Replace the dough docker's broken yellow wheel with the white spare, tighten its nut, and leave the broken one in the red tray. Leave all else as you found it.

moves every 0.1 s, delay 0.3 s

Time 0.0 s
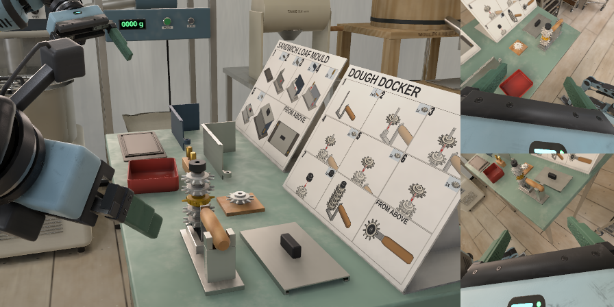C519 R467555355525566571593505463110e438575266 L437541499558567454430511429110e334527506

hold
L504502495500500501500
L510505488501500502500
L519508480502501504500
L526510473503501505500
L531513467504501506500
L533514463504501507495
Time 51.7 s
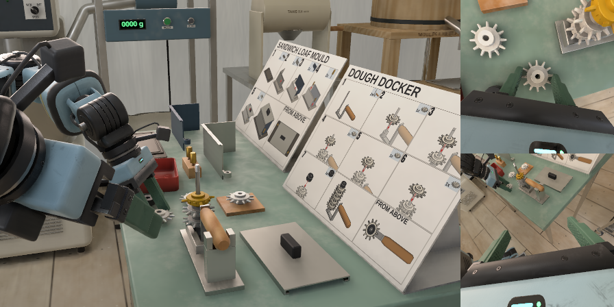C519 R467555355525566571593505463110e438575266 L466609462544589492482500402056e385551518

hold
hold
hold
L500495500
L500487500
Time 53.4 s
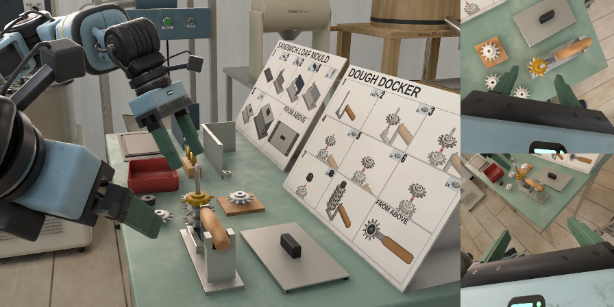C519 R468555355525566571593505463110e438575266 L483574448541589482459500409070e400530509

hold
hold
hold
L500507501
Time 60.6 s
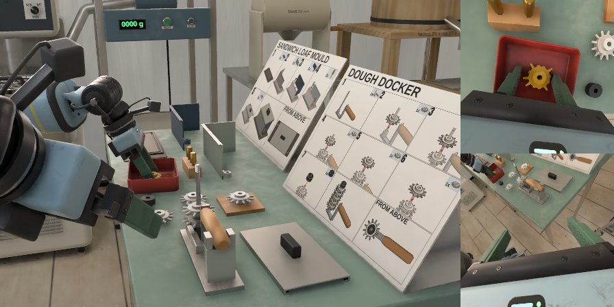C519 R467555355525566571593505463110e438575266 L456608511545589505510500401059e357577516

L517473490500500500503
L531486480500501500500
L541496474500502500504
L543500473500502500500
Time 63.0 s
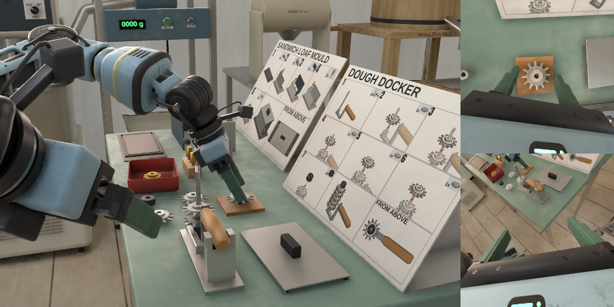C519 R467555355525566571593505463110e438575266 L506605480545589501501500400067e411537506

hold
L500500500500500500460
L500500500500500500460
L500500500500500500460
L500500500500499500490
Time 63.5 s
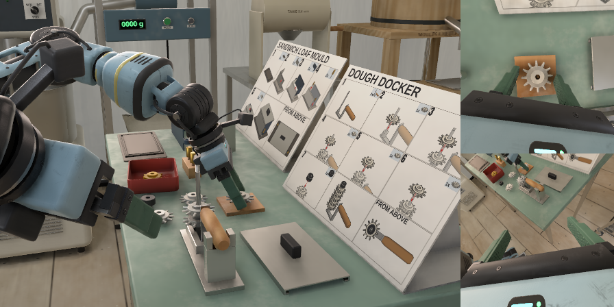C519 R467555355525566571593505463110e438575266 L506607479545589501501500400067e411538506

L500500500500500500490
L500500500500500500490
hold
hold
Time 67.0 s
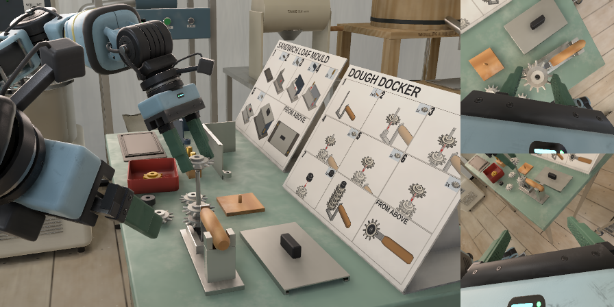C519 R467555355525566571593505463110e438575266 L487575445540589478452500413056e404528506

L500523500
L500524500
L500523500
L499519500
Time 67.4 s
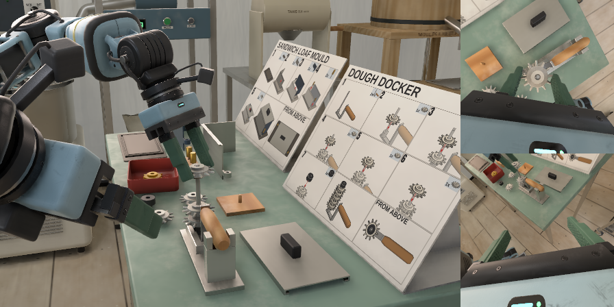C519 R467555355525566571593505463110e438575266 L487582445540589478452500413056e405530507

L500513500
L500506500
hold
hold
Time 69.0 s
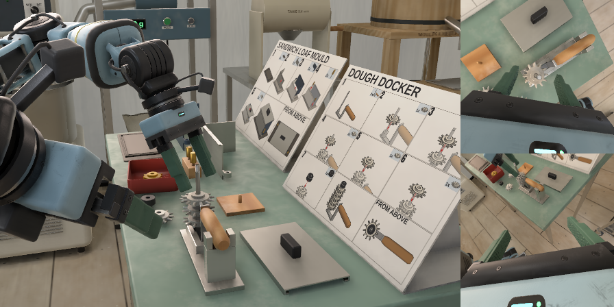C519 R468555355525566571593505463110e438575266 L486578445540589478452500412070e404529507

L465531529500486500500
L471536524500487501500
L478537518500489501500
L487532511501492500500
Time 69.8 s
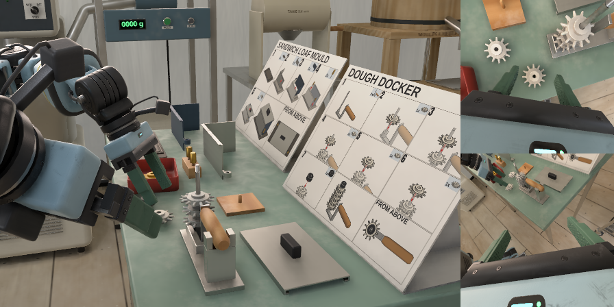C519 R467555355525566571593505463110e438575266 L467599462545589492481500402070e384548518

hold
L500509500
L500518501500502500500
L500522500
L500518500
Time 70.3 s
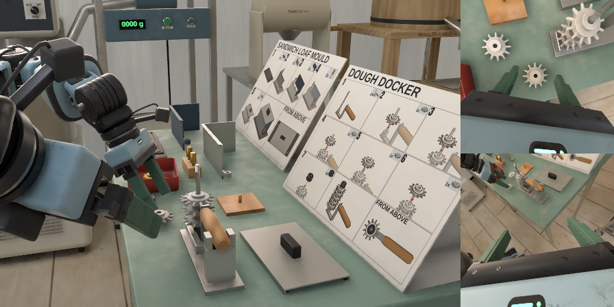C519 R467555355525566571593505463110e438575266 L467600462545589492481500402070e384548518

L500511500
hold
hold
L500500500500500500460
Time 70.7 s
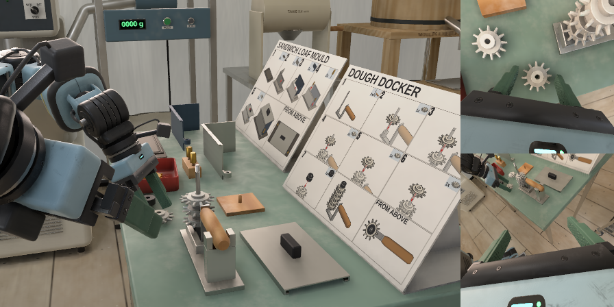C519 R468555355525566571593505463110e438575266 L467609462544589491480500402070e385549518

L500500500500500500460
L500500500500500500460
L500500500500500500490
L500500500500500500490
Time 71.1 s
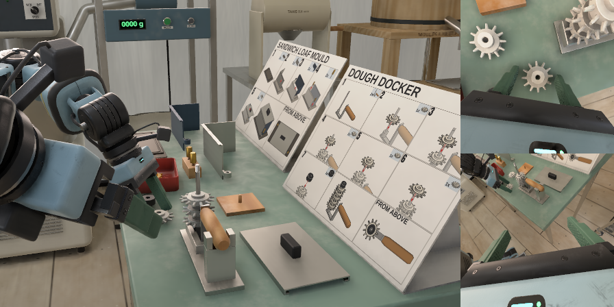C519 R467555355525566571593505463110e438575266 L467609462545589491480500402066e385549518

L500500500500500500490
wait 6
L500491500
L500480500
L501467499
L503458497500501500500e502492499
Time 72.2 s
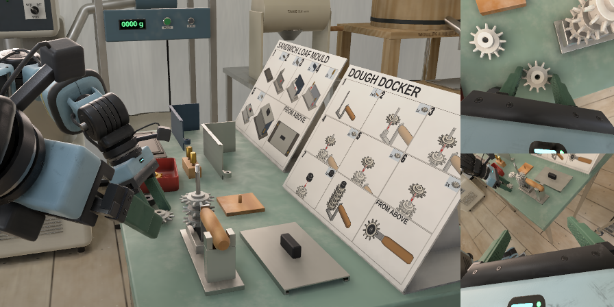C519 R467555355525566571593505463110e438575266 L467609462544589491480500402056e385549518

L509453492500504500500
L515453488500506501500
L522456482500508500500
L528462477500510500500
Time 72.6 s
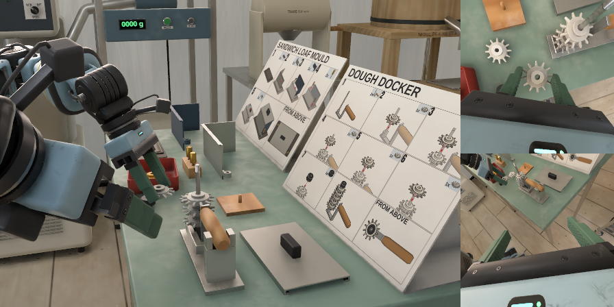C519 R467555355525566571593505463110e438575266 L468593461545589490478500402056e384547518

L531470474500511500500
L530478474500511500500
L523490480499511499500
L515499487499510499500
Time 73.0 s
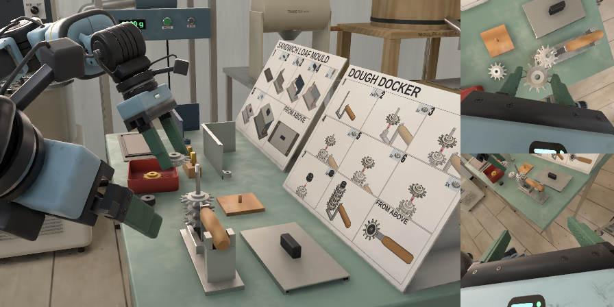C519 R467555355525566571593505463110e438575266 L479574451542589484464500407056e397530510

L507502495
L502501499500502500500e503503500
Le501503501
hold
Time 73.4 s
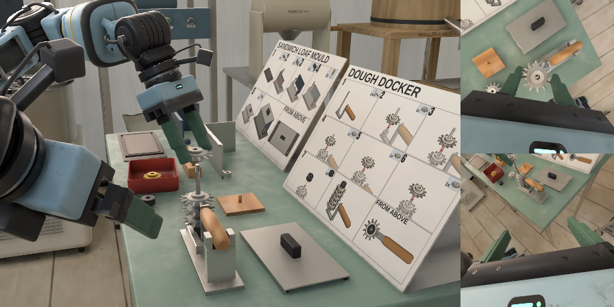C519 R468555355525566571593505463110e438575266 L487572445540589478452500412056e404526505

hold
L500503500
L500506500
L500508500
L500508500
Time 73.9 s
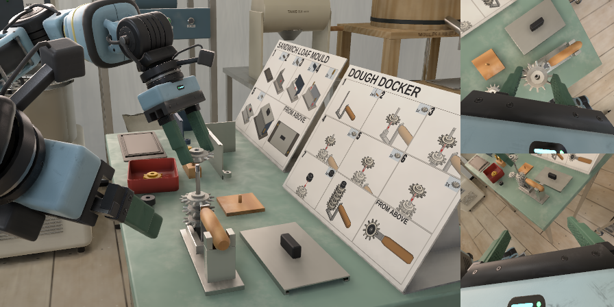C519 R467555355525566571593505463110e438575266 L487572445540589478451500413056e405527505

hold
hold
hold
L500507501
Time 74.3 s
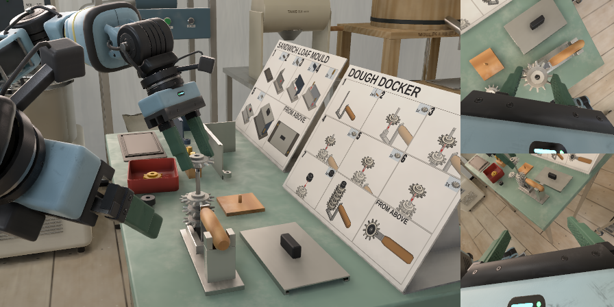C519 R467555355525566571593505463110e438575266 L487575445539589478451500413056e405528506

L500514501
L499520500
L499523500
L500520500
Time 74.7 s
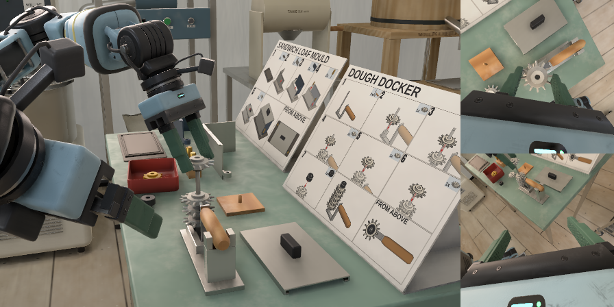C519 R467555355525566571593505463110e438575266 L487576445539589478451500413056e405528506

L500513500
L500507500
hold
hold
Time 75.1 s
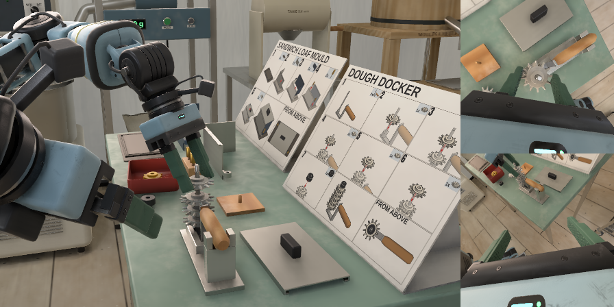C519 R468555355525566571593505463110e438575266 L487585445540589478451500413056e405530506

hold
L500500500500500500515
L500500500500500500514
hold
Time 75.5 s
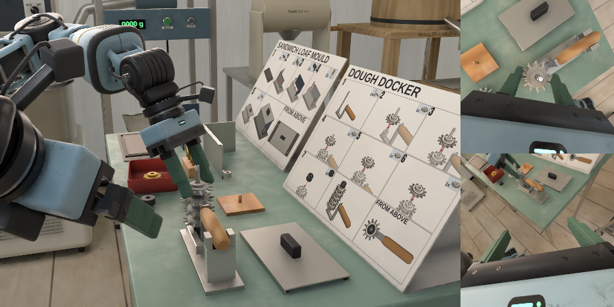C519 R467555355525566571593505463110e438575266 L487587445539589478451500413056e406531506

hold
L500495500
L500486500e499499500
L499475503500499500500e496497501
L498468508500498500500
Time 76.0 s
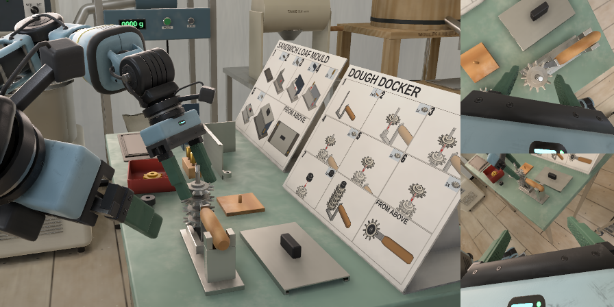C519 R467555355525566571593505463110e438575266 L487587445539589478451500413070e406531506

L497474520500496500500
L495493537500493500500
L493509549500491500500
L493514553500490500500
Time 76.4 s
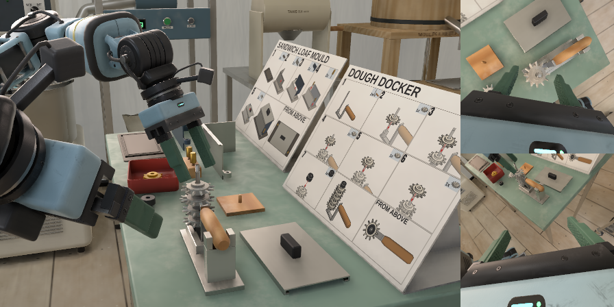C519 R467555355525566571593505463110e438575266 L486576448540589479453500412070e402529508

L493519549500490500500
L494526545501490500500
L495534536501491500500
L497539525500493500500
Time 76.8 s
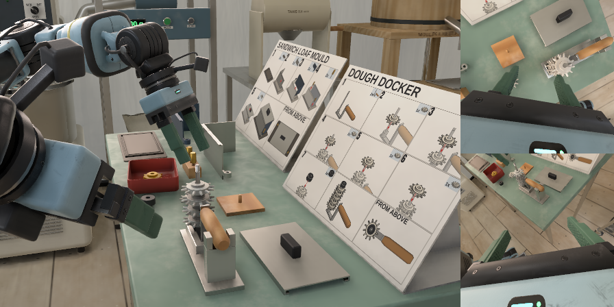C519 R467555355525566571593505463110e438575266 L483579468543589484466500406070e391538515

L498537514500495500500
L499527506500496500500
L499517502
hold
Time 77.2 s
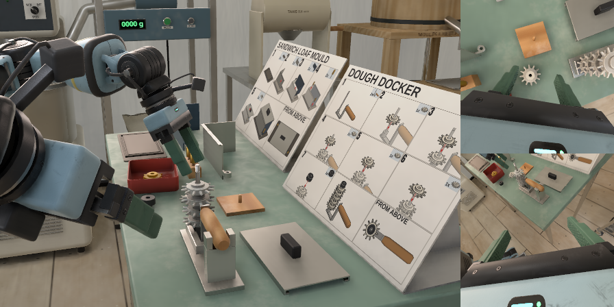C519 R467555355525566571593505463110e438575266 L482594482544589489477500403070e386547517

hold
hold
L500510500e502504500
L500519500500499500500e502505500
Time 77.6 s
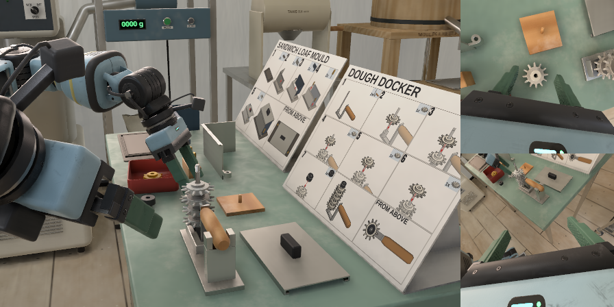C519 R467555355525566571593505463110e438575266 L481600483544589490479500402070e385548517

L500522501e502505500
L500518500e502504500
L500511500
hold
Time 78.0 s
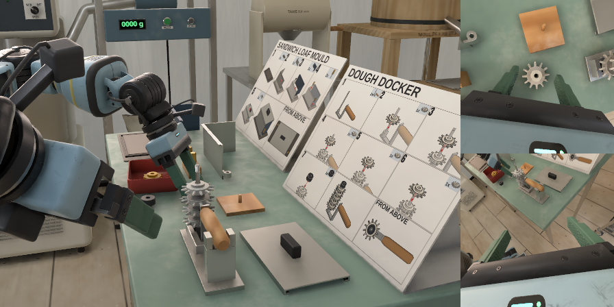C519 R467555355525566571593505463110e438575266 L481605483544589491480500402070e386549518

hold
L500500500500500500460
L500500500500500500460
L500500500500500500460
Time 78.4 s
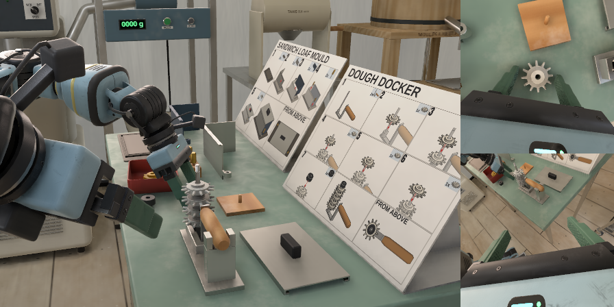C519 R467555355525566571593505463110e438575266 L481609483545589491480500402070e386550518

L500500500500500500460
L500500500500500500490
L500500500500500500490
L500500500500500500490
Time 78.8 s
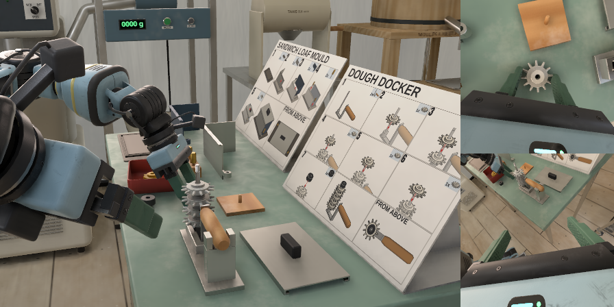C519 R467555355525566571593505463110e438575266 L481609483545589491480500402056e386550517

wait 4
L500491500
L500480500
L500468498
L500460495
L502454488500502500500
L503454480500504500500
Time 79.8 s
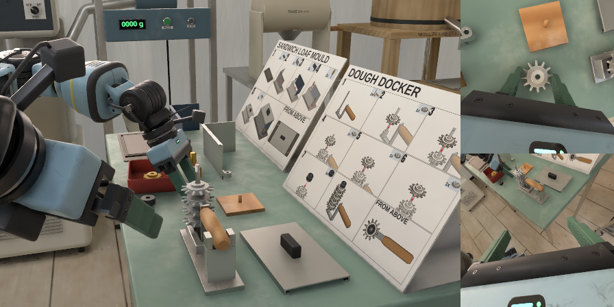C519 R468555355525566571593505463110e438575266 L482605483545589491480500402056e386549518

L505459470501506501500
L506466462500508501500
L507473455500509500500e522477488
L507480453500510500500
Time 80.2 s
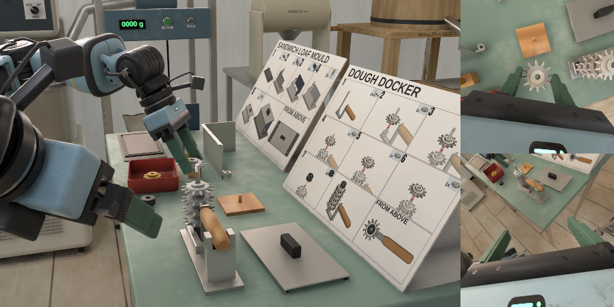C519 R467555355525566571593505463110e438575266 L482586478545589489478500403056e387543516

L506485454500510500500
L506488458499509500500
L504495468499509500500
L502502480500508499500
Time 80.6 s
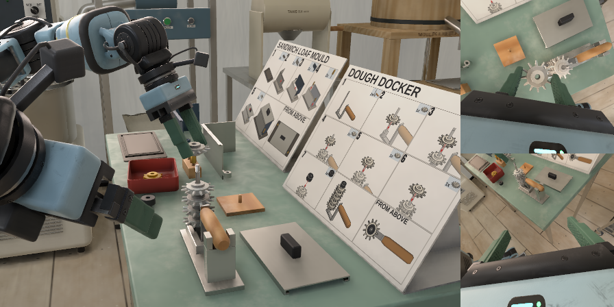C519 R467555355525566571593505463110e438575266 L485573457542589484463500407056e399530509

L501504491500505499500
hold
hold
hold
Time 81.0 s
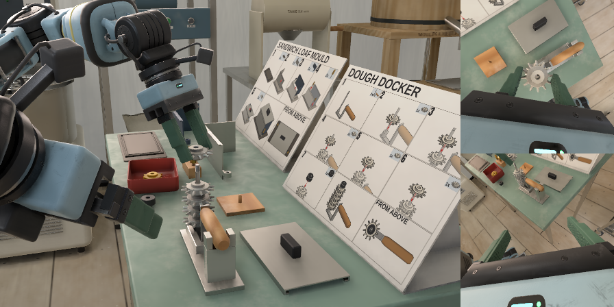C519 R468555354525566571593505463110e438575266 L486572446540589479453500412056e404526506

L501502500
L501505501
L501507501
L500507500
hold
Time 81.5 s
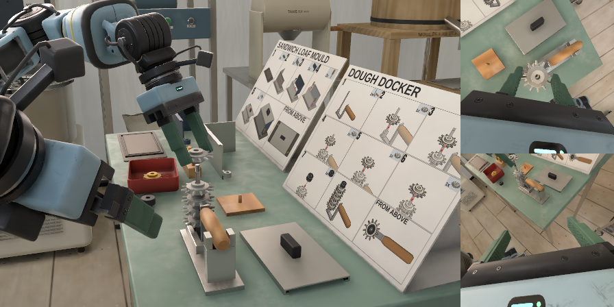C519 R467555355525566571593505463110e438575266 L486573445540589478452500412056e404527505

hold
hold
L500507500
L500514500
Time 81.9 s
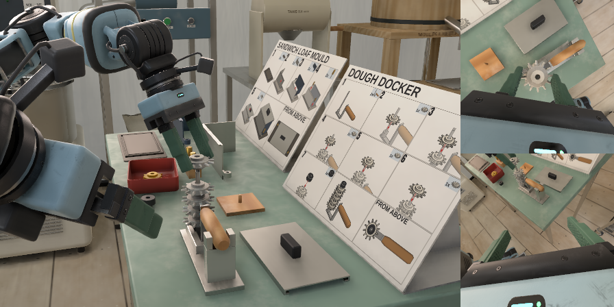C519 R467555355525566571593505463110e438575266 L487575445540589478452500412056e404527506

L500516500
L500513500
L500508500
hold
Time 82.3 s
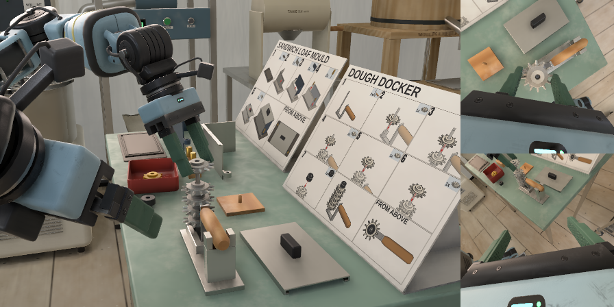C519 R467555355525566571593505463110e438575266 L487578445540589478452501412056e405528506

hold
hold
L500500501500500500514
Le501504501
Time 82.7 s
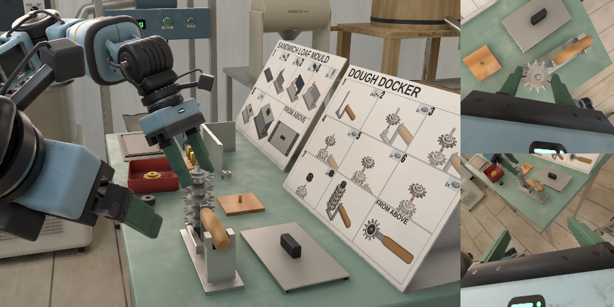C519 R467555355525566571593505463110e438575266 L487582445540589478452500412056e405529506

L500500500
hold
L500494500
L500485500
L497482504500497502500
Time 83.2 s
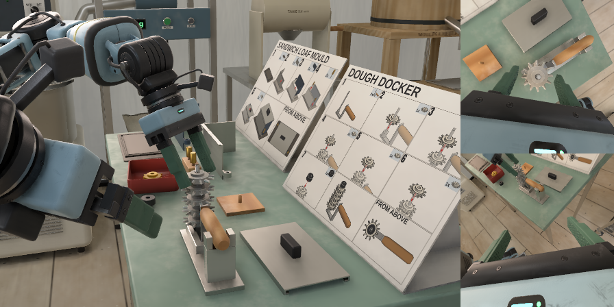C519 R467555355525566571593505463110e438575266 L487582445540589478452500412070e405530507

L491487512500492505500
L485497520500488507500
L481507525500485508500
L479514526500483509500
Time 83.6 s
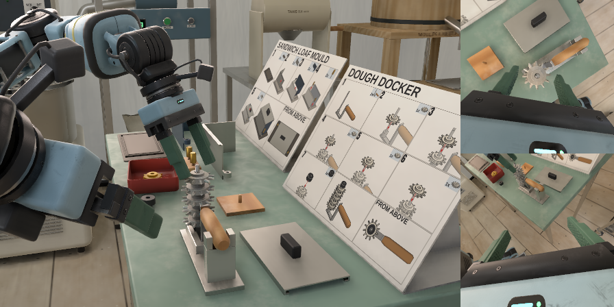C519 R467555355525566571593505463110e438575266 L486577446539589479453500412070e404528506

L479516526500483509500
L479516526501483509500
L478515527501483509500
L478515527500483509500
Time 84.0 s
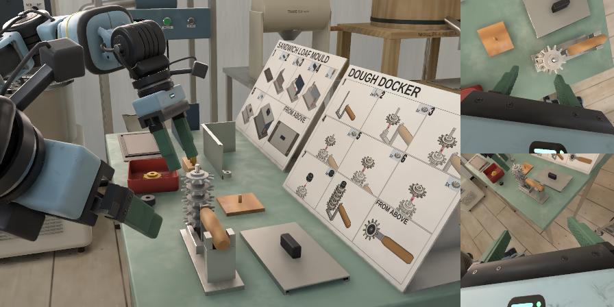C519 R467555355525566571593505463110e438575266 L479579456533593487473495404070e399530509

L478515526500483509500e487516508
L479515525501483509500e489516507
L480516524501483510500
L483519522500483510500
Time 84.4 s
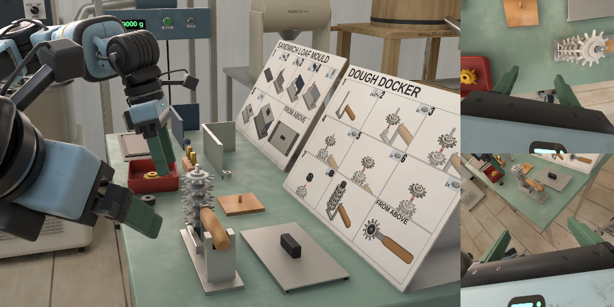C519 R467555355525566571593505463110e438575266 L469585467523597494499494400070e392535513

L486523517500484509500
L489525511501485508500
L493523506501487507500
L497516502500492505500
